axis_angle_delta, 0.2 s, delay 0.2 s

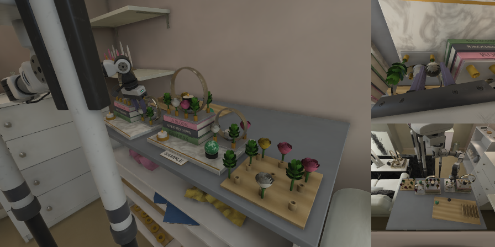R 618 33 80, 25 -8 -97, 31 95 0, 35. Base. Camera -133 -405 351, 88 26 -39, 25 -96 -7

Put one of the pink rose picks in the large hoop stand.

position: 0.0 0.0 -0.1; gripper: 4.7
base: 0.0 0.0 0.0
